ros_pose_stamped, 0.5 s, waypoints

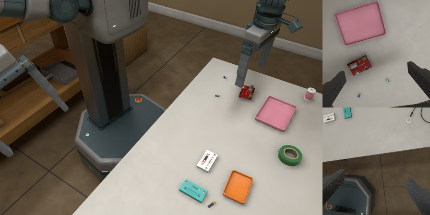R 469 -549 242, 17 28 -95, -9 -95 -29, 128. L 647 64 137, 0 0 -100, 0 -100 0, 128. Camera 919 -642 665, -49 52 -70, 73 69 0
right_pose: {position: {x: 0.4693, y: -0.5492, z: 0.2424}, orientation: {x: -0.985, y: 0.056, z: -0.076, w: 0.145}}
right_gripper: {position: 0.1280}
left_pose: {position: {x: 0.6474, y: 0.0636, z: 0.1370}, orientation: {x: -1.000, y: -0.001, z: 0.001, w: 0.001}}
left_gripper: {position: 0.1280}

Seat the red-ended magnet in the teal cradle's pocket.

right_pose: {position: {x: 0.4597, y: -0.5391, z: 0.2375}, orientation: {x: -0.961, y: 0.034, z: -0.114, w: 0.249}}
left_pose: {position: {x: 0.6474, y: 0.0635, z: 0.1368}, orientation: {x: -1.000, y: -0.001, z: 0.000, w: 0.000}}
